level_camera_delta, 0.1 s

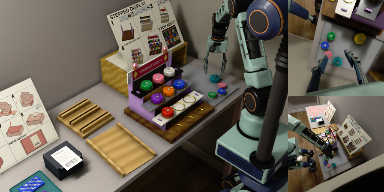R 346 1087 1634, 0 100 -1, -98 0 19, 68. Base. Camera 1206, -1 61 79, 100 1 0

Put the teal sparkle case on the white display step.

R514508543501517500500 B500500500
